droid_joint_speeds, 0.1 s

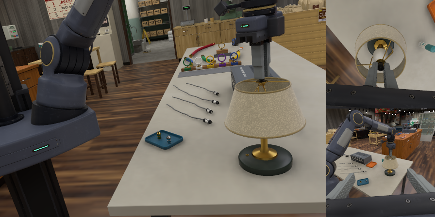R joints -2 4 -6 117 64 75 58, 366 -60 1186, 6 98 -17, 100 -6 5, 110. L joints 21 35 -16 61 -8 73 -19, 500 522 985, 0 0 -100, -22 97 0, 12. Torso joints 514. Camera 916 58 1141, -84 43 -33, 49 86 -15

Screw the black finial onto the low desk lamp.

[0.00, 0.00, 0.00, 0.00, 0.00, 0.00, 0.00, 0.00, 0.21, -0.03, 0.38, 0.01, -0.24, 0.01, -1.82, 1.00, 0.000]
